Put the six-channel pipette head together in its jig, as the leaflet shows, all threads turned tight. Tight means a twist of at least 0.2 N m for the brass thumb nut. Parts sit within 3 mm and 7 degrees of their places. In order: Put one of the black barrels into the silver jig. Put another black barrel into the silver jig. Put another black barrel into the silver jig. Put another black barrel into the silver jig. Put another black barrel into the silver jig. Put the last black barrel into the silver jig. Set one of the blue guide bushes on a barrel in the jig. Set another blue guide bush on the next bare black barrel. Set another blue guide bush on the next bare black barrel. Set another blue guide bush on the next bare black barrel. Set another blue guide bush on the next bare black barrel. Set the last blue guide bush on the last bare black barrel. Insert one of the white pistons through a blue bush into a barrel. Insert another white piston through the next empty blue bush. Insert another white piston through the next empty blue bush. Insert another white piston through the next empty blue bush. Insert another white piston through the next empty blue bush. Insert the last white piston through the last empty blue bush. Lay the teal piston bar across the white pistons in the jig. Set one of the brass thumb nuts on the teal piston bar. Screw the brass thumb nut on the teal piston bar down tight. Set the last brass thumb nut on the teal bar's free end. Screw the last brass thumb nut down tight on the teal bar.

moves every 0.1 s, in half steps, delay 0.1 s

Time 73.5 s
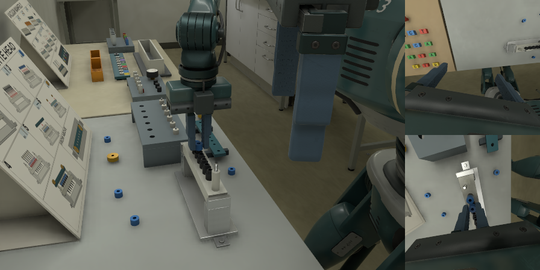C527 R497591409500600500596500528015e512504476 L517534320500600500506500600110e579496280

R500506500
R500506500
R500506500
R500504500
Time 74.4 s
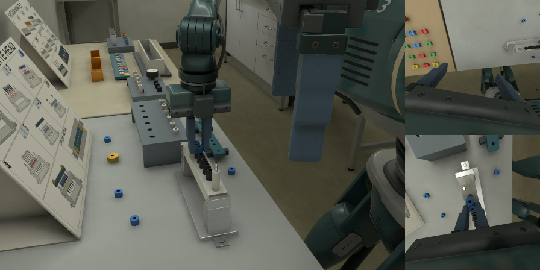C527 R497593409500600500596500528017e512505475 L517534320500600500506500600110e579496280

hold
hold
R500492500
R500476500
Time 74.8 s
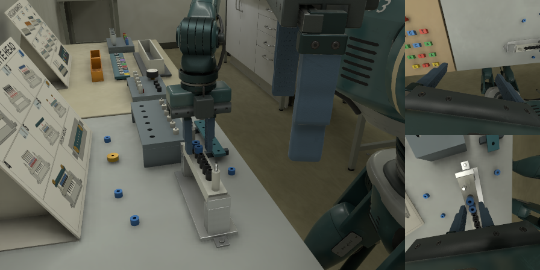C527 R497593409500600500596500528028e511505475 L517534320500600500506500600110e579496280

R507462507
R517454520
R533468536
R551498553e524480549
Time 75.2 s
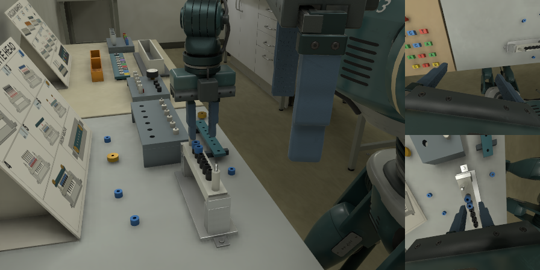C527 R499585412500600500596500528028e514501479 L517534320500600500506500600110e579496280

R555532560e518492548
R551556558e510508538
R541572545
R529582531
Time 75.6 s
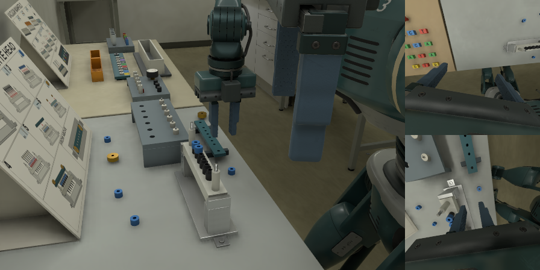C527 R511593424500600500596500528028e518499488 L517534320499600500506500600110e579496280

R516580518
R507568507
R502548503
R501528502
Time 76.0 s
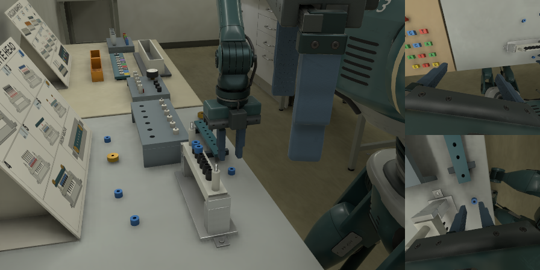C527 R514609428500600500596500528028e514507488 L517534320500600500506500600110e579496280

R500512500
hold
hold
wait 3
R504506500
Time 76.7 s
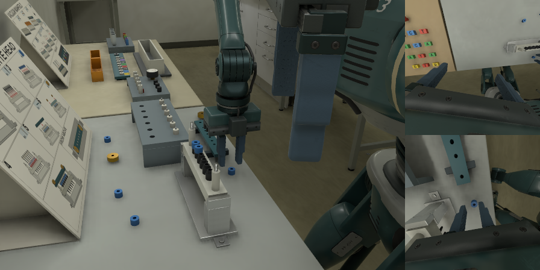C527 R514611428500600500596500528028e513510487 L517534320500600500506500600110e579496280

R507514500e494516499
R507522500e492528503
R503524501e493532504
R500520500e494524499
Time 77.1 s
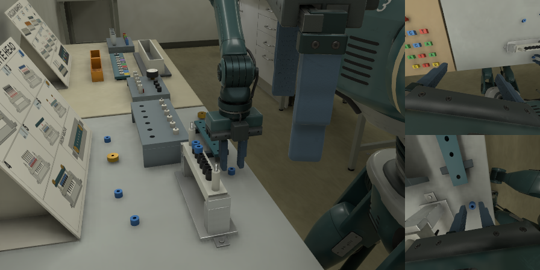C527 R515615428500600500596500528028e512513487 L517534320500600500506500600110e579496280

R500512500e497512495
R500506500e498506501
hold
hold
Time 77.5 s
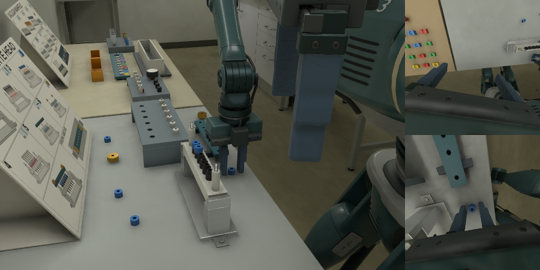C527 R515617428500600500596500528028e511516488 L517534320500600500506500600110e579496280

hold
R500500500500500500472
hold
hold
hold
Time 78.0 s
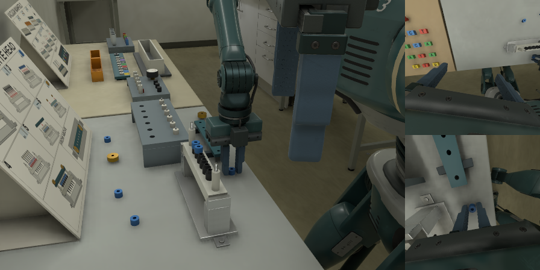C527 R515617428500600500596500528016e511516488 L517534320500600500506500600110e579496280

R500498500
R500486500
R499468498
R498444497
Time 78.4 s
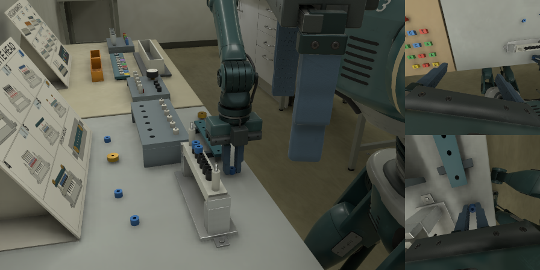C527 R515616428500600500596500528015e511516488 L517534320500600500506500600110e579496280

R497424495
R492414488
R488414481e522450500
R478420469
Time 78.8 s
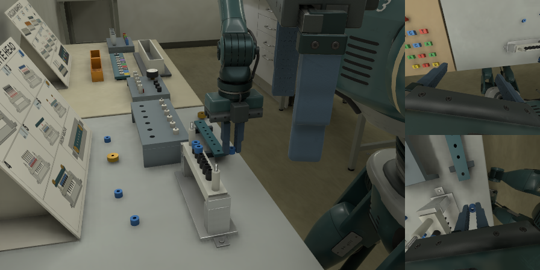C527 R514601427500600500596500528015e515507491 L517534320500600500506500600110e579496280

R468426454
R456444438
R448466429
R450484432
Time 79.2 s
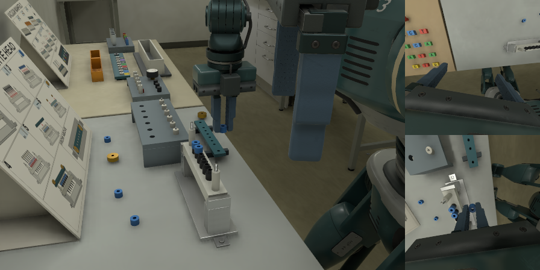C527 R507586417500600500596500528015e516500486 L517534320499600500506500600110e579496280

R459498443
R475514464
R489524486
R496522498
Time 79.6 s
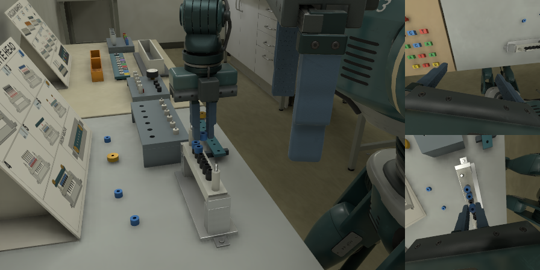C527 R499585405500600500596500528015e512503474 L517534320500600500506500600110e579496280

R498514501
R500506500
hold
hold
